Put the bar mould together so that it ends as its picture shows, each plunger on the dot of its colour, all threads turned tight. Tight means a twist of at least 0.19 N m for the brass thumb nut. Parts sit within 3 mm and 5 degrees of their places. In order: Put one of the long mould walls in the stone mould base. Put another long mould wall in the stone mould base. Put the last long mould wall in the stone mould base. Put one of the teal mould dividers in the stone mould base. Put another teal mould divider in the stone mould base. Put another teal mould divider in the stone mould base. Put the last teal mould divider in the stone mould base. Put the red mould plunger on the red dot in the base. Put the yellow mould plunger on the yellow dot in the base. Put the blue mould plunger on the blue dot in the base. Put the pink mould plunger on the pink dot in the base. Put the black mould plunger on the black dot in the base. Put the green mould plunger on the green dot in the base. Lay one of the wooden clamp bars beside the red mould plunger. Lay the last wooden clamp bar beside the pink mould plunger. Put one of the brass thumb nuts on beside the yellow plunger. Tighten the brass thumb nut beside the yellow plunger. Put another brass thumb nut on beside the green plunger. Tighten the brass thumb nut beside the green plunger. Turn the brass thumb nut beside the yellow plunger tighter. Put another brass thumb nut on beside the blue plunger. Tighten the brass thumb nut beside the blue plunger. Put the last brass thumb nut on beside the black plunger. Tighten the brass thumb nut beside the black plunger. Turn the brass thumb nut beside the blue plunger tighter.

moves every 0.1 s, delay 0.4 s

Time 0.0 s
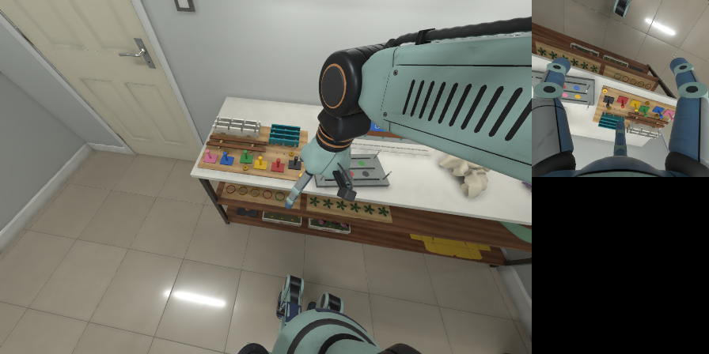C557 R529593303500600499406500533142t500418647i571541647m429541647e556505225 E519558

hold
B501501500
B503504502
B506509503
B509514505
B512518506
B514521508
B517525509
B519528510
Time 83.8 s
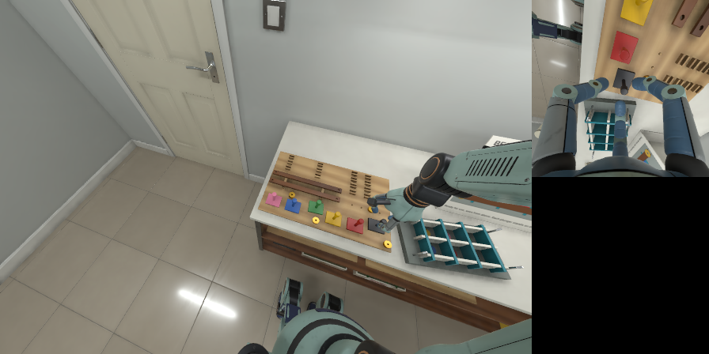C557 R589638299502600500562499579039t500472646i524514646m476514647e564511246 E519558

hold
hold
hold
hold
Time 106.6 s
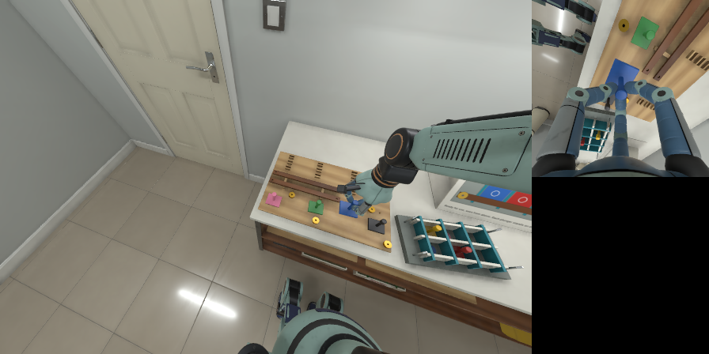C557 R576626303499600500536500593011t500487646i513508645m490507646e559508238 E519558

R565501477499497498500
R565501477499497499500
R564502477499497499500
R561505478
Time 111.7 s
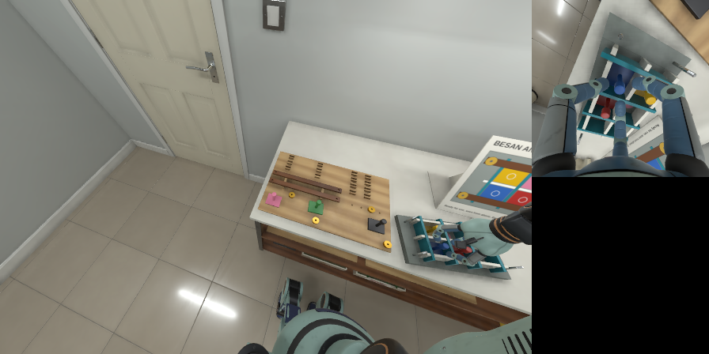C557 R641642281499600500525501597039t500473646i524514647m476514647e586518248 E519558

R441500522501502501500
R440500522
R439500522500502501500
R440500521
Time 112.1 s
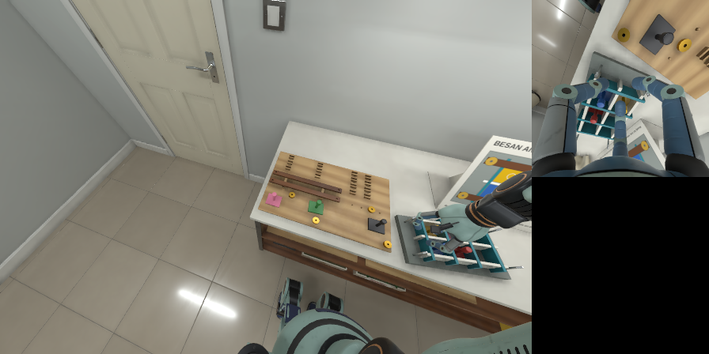C557 R618637289499600499527501596039t500473646i524514647m476514647e573513246 E519558

R440501521501502501500
R440501522501502501500
R440500522
R440500522500501501500
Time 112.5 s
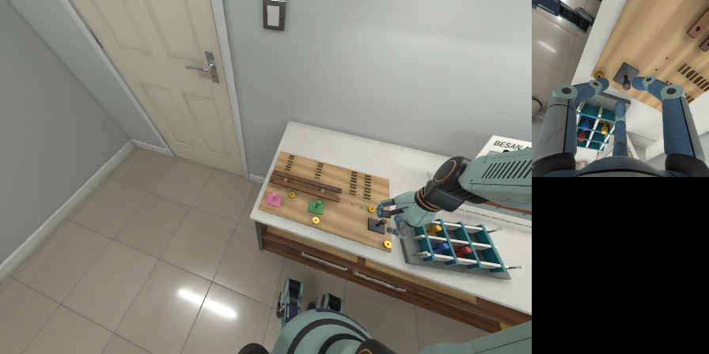C557 R592637297500600499530501595039t500473646i524514647m476514647e564511245 E519558

R441501522501502501500
R440501522501502501500
R440500521500502502500
R440500521500502502500
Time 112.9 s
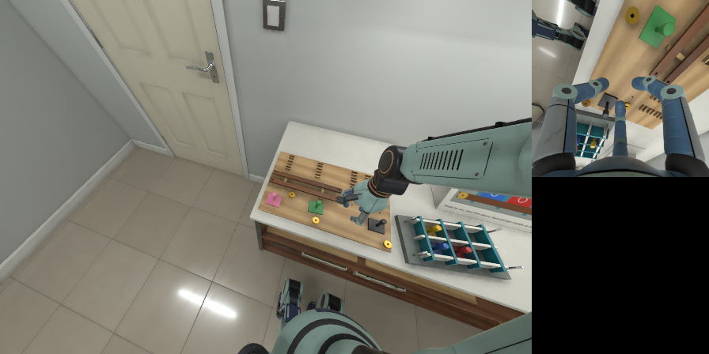C557 R566637306500600499532500595039t500473646i524514647m476514647e558511248 E519558

R440501522
R439502522500502501500
R441504521
R451510517501501501500
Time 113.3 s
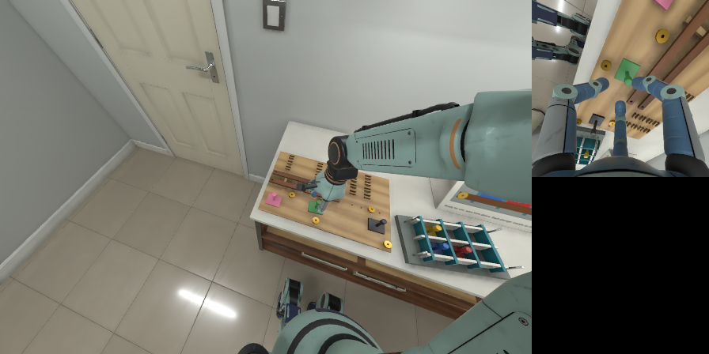C557 R541637315500600500535500594039t500473646i524514647m476514647e551514255 E519558

R466516512501501501500
R482519507
R494517503
R500510501
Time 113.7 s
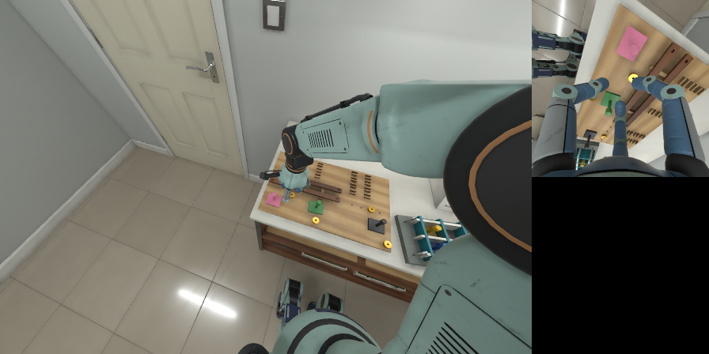C557 R516638323501600499537500593039t500473646i524514647m476514647e541520264 E519558

hold
hold
hold
hold
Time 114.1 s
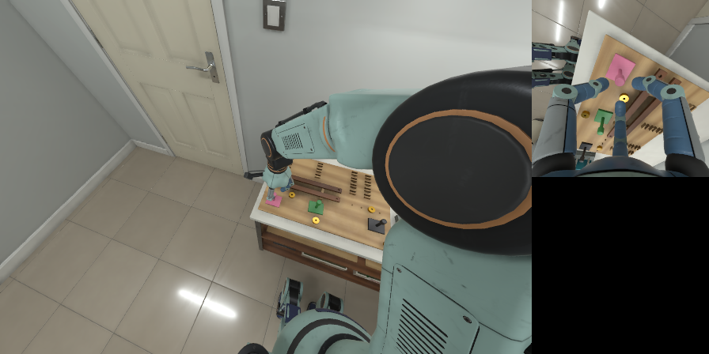C557 R509645325500600500538500593039t500473646i524514647m476514647e538523269 E519558

R499506499t500504500i495498500m504498500
R498512498
R499514499t500504500i495497500m504498500
R500513500t500504500i495497500m504497500
R500510500t500504500i495497500m504497500
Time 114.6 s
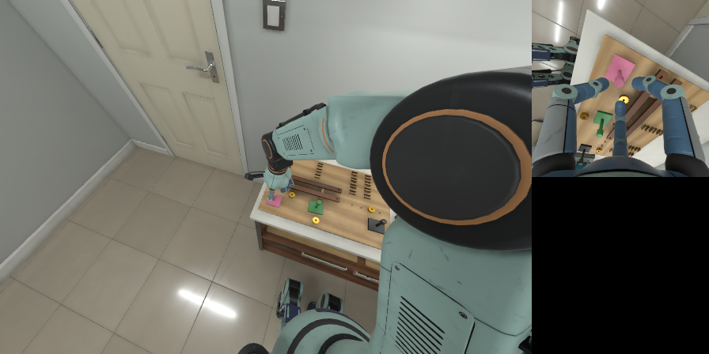C557 R509645326500600500538500593039t500473646i524514647m477514647e538524269 E519558

R500506500t500504501i495497500m504497500
Rt500504501i495497500m504498500
Rt500505500i495497500m505498500
Rt500506500i495497500m505498500
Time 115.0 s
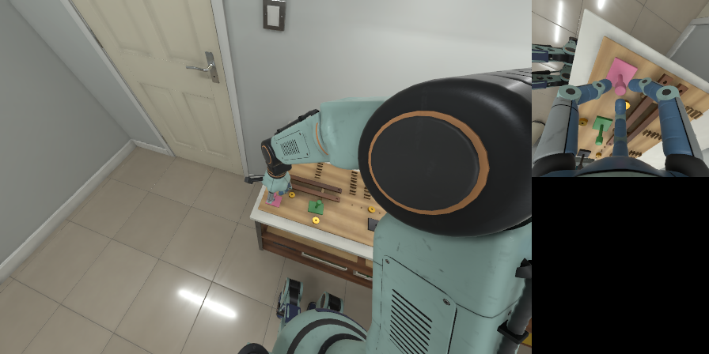C557 R509651325500600500538500593026t500479646i518510647m482511647e536526272 E519558

Rt500502500i499499500m505497500
Rt500509496i489493493m510494494
R500498500t500517490i478487484m521488485
R500487500t500518489i477487483m521487484
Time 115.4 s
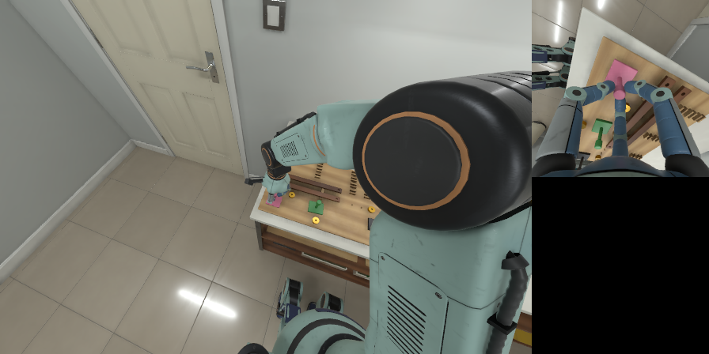C557 R509652325500600500538500593016t500484647i513507647m486508647e536526272 E519558

R500472500t500516491i479488486m519488487
R503455499
R509446498
R527455493499499500500t500517490i478488485m520488486
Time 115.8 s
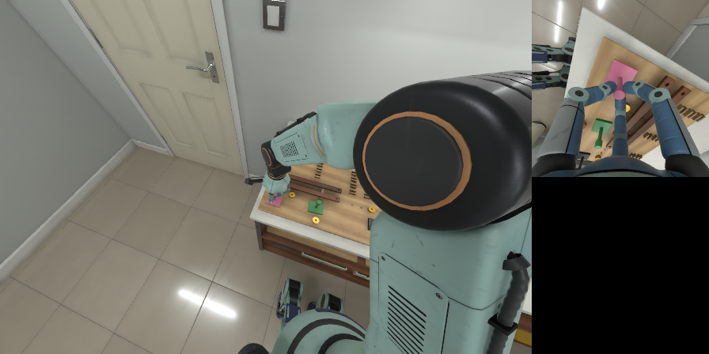C557 R509651325500600500538500593012t500485647i511506646m488507646e537525271 E519558

R546470489t500519489i476487483m523487484
R557486487500498499500t500521487i474485480m525485481
R561495487500498499500t500522487i473484479m526484480
R563499486499498499500
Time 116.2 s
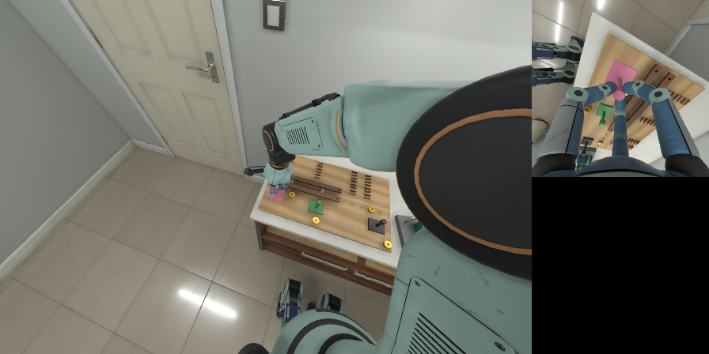C557 R512632324500600501537499593012t500485646i511506646m488507646e543517259 E519558

R564501485499498499500
R562501485500498499500
R563501485500498499500
R564500486500498499500
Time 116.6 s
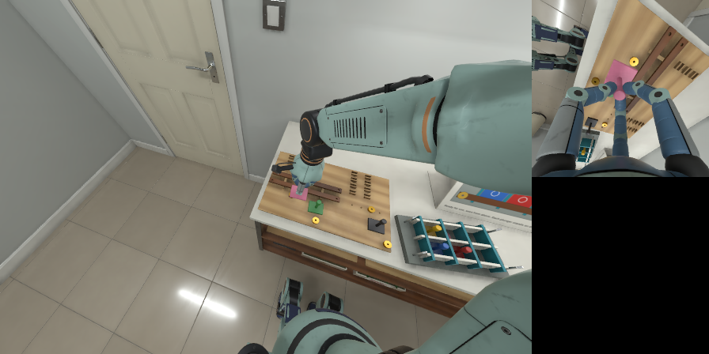C557 R536626319499600501535500594011t500486646i511506646m488507646e553511250 E519558

R564501486499498499500
R565501485499498498500
R563501485500498498500
R564500485500498499500
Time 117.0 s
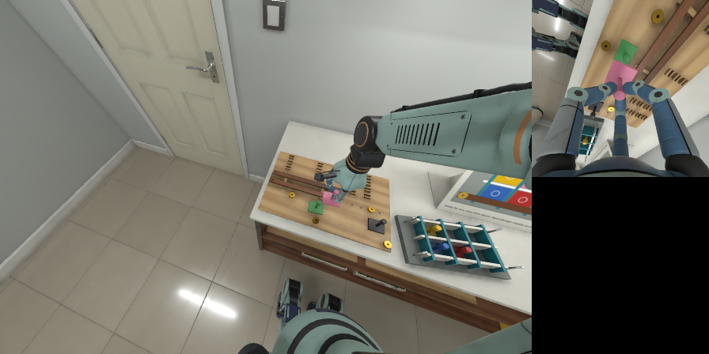C557 R563626313499600501532500595011t500486646i511506646m488507646e558510245 E519558

R563500485499498499500
R563501486499498498500
R564501485500498498500
R564501485500498499500
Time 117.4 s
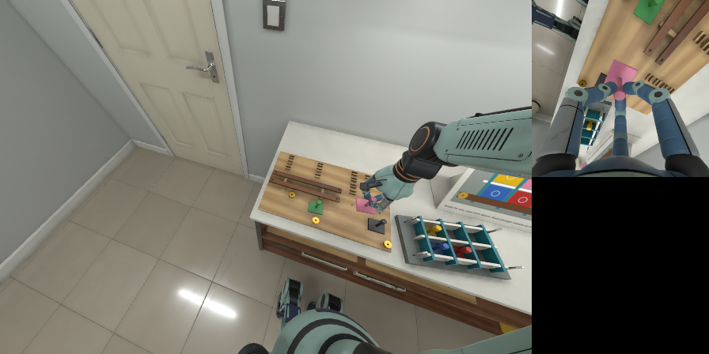C557 R590626307499600501529499596011t500486646i511506646m488507646e564510245 E519558

R565501484499498499500
R564502485499498499500
R563502486500498499500
R564503485500498499500
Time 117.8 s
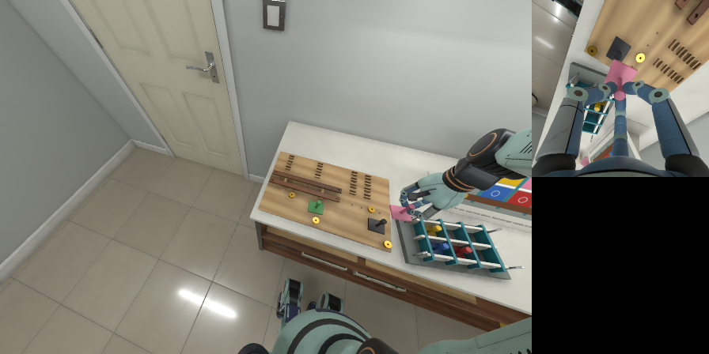C557 R617626302499600501526499597011t500486646i511506646m488507646e574514248 E519558

R560506485
R547517489500499499500
R531526493500499499500
R515526497
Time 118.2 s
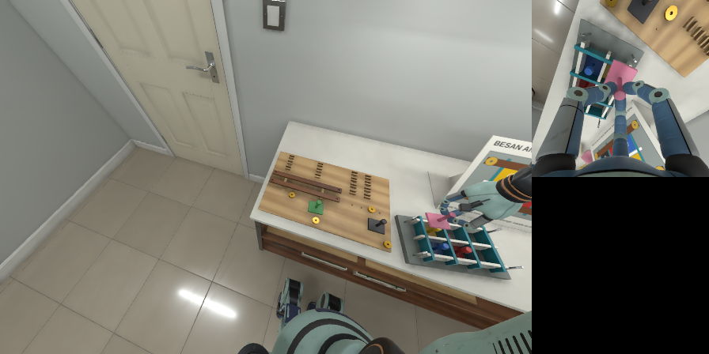C557 R644626296499600501523500597011t500486646i511506646m488507646e588520251 E519558

R504519499
R500510500t500519489i475486482m523485482
Rt500515492i480489487m519488487
R500501500500500499500
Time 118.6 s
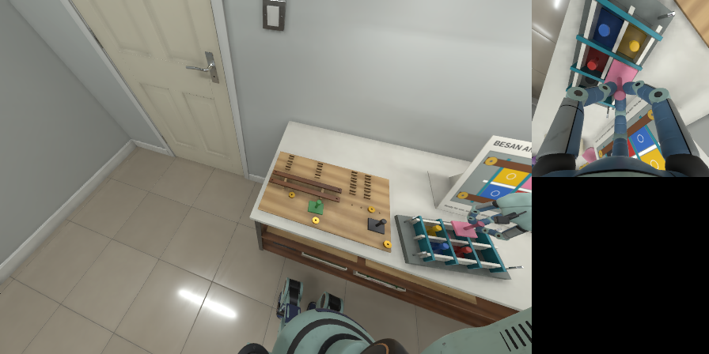C557 R662634292499600501521500598011t500486646i511506646m488507646e599528253 E519558

hold
hold
hold
R501502501500501501500
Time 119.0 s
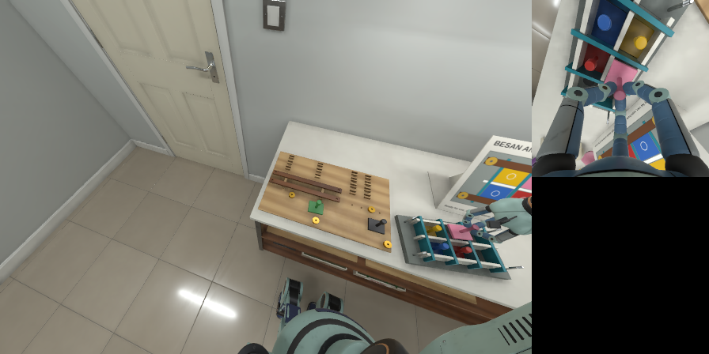C557 R662637292499600501521499598012t500485646i511506646m488507646e599529254 E519558

R501504502500502502500
R501505501
R500505500
R500506500
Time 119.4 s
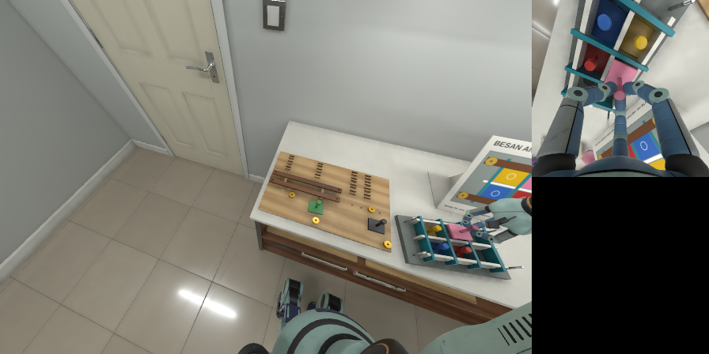C557 R662638292499600501522499598012t500485646i511506646m488507646e600529254 E519558

R500507500
hold
hold
R500500500
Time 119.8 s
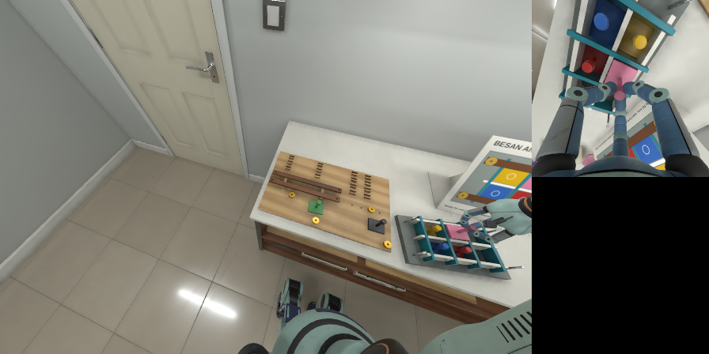C557 R662640292498600501523500597012t500485646i511506646m488507646e601530255 E519558

hold
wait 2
R500507500
R500514500
R500518500
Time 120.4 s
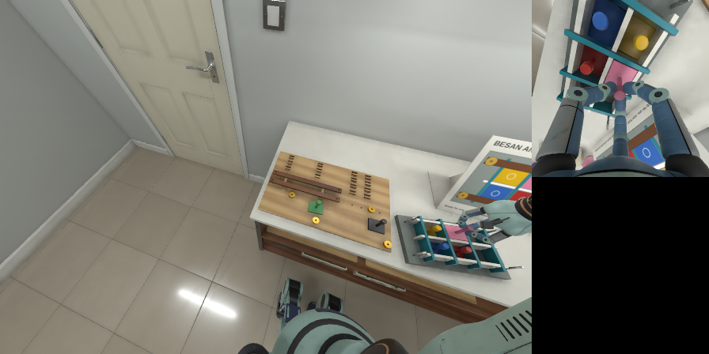C557 R662641292498600501523500597012t500485646i511506646m488507646e601531255 E519558

R500516500
R500511500
R500507500
R500503500
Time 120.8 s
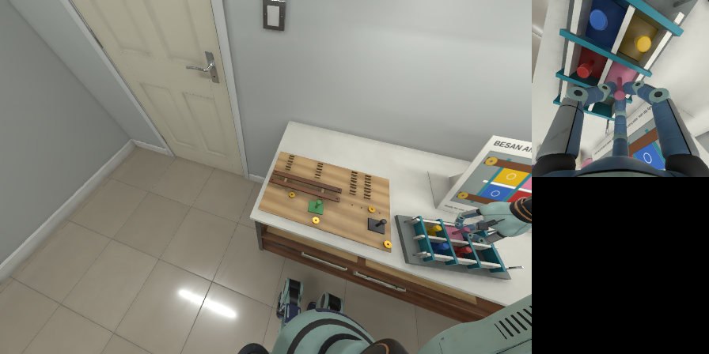C557 R662646292498600501523500597012t500485646i511506646m488507646e603533256 E519558

hold
Rt500518490i477487484m521486484
Rt500520489i475486482m524484482
Rt500516491i480488486m519487486
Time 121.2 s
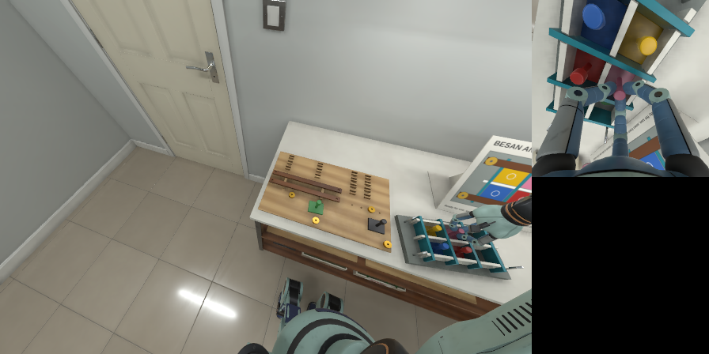C557 R663649292498600501523500597012t500485646i511506646m488507646e604534257 E519558

Rt500506497i493496496m507496496
Rt500499500i501501500m499501500
Rt500497500i503502500m497502500
Rt500495500i504502500m496502500
Rt500487500i513507500m489506500
Rt500490500i511506500
Rt500495500i507504500m494504500
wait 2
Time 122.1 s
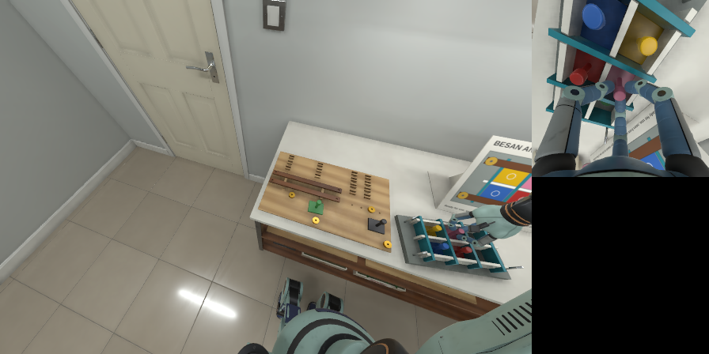C557 R662650292498600501523500597025t500478646i517510646m483510646e604534257 E519558

hold
R500499500
R499495500
R497483500500501500500
R491473501500503500500
R473473504500509500500
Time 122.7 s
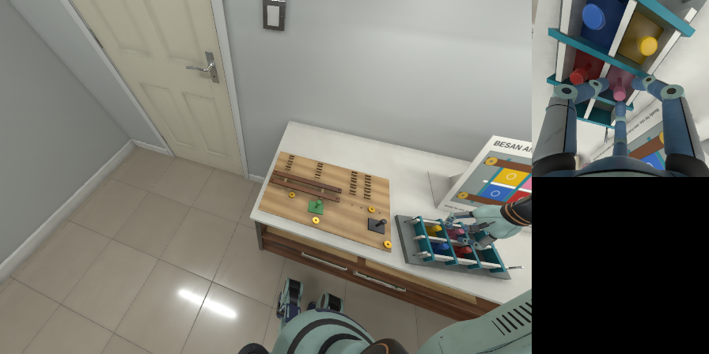C557 R662650292498600501523500597039t500473646i524513646m477514646e604534257 E519558

R456479506499515500500
R446488508499518500500
R443496508500519500500
R443499508500519500500
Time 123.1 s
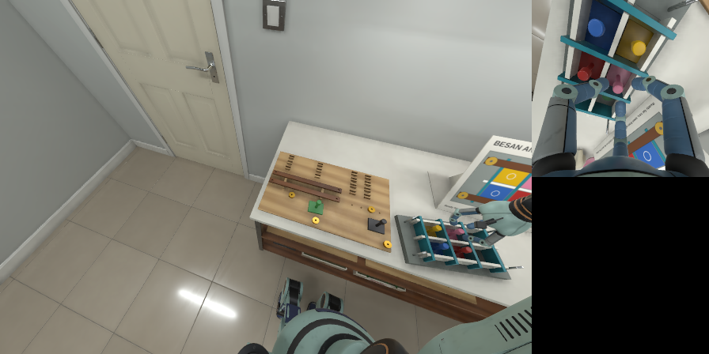C557 R657640293499600501530500596039t500473646i524513646m477514646e597528255 E519558

R443500508500519501500
R443500508500519501500
R445501508500518500500
R452507506500516500500
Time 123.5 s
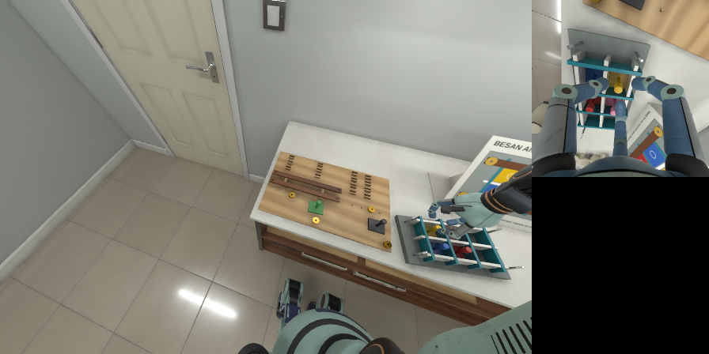C557 R633637296500600500555500584039t500473646i524513646m477514646e583519252 E519558

R463513505500513501500
R479517503500508501500
R493517501
R500510500
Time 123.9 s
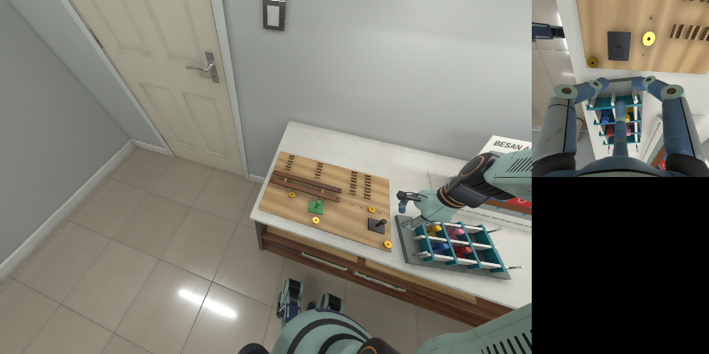C557 R610638298501600500575499566039t500473646i524513646m477514646e572514250 E519558

hold
R500500500
hold
hold
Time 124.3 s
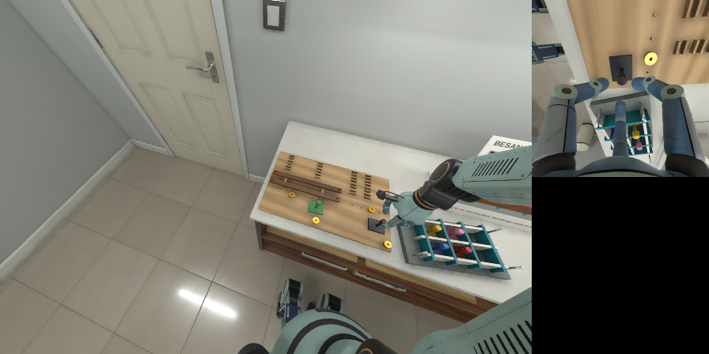C557 R604645299501600500579500561039t500473646i524513646m477514646e572516253 E519558

R499507502t500504500i496498500m503498500
R498514504
R498516503t500504500i496498500
R499514501t500504500i496498500m503498500
R500509500t500504500i496498500m503498500
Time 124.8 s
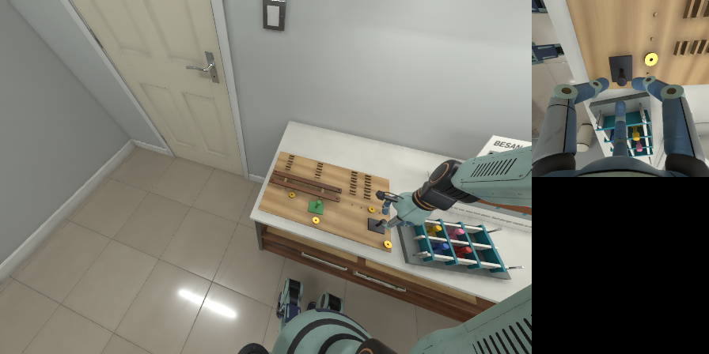C557 R604646299500600500579500561037t500474646i523513646m477514646e573516254 E519558

R500506500t500504500i496498500m503498500
Rt500504500i496498500m503498500
Rt500504500i496498500m503498500
Rt500504500i496498500m503498500
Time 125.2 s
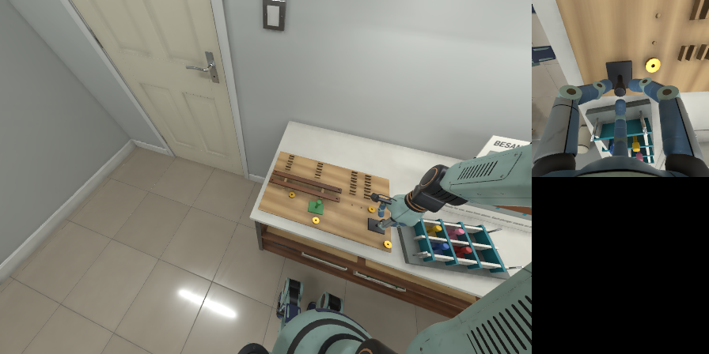C557 R604651300500600500579500561027t500479646i518510646m481511646e575519258 E519558

Rt500504500i496497500m503498500
Rt500502500i498499500m503498500
R500498500t500499500i500500499m504498500
R500486500t500504498i494496497m504498498
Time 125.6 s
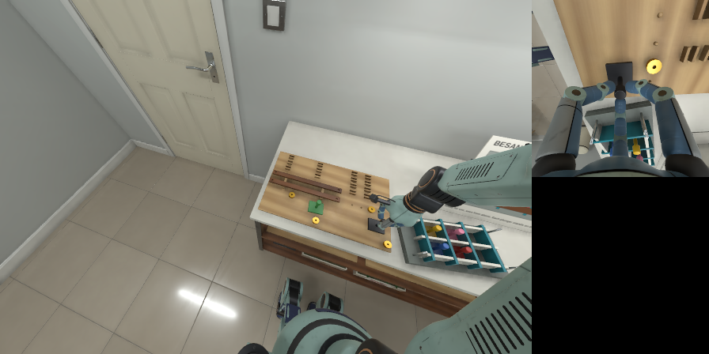C557 R604652300500600500579500561018t500484646i514508647m484509646e575519258 E519558

R501470500t500513493i483490490m514492491
R504454498t500518491i478487486m519489487
R510446496500499500500t500518491i478487486m520489487
R528456489500498500500t500519489i476486483m522488485
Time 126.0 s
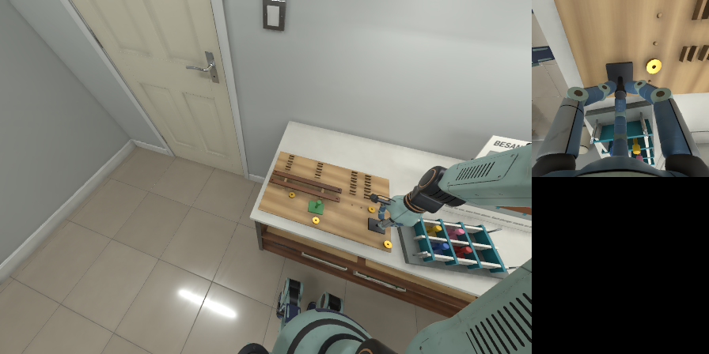C557 R604649300500600500579500561015t500485647i513508647m486508647e574518256 E519558

R547471483499497500500t500521488i474484481m524486483
R559488479499497500500t500522487i473484479m525485481
R562498478499496500500
R562500477499496500500
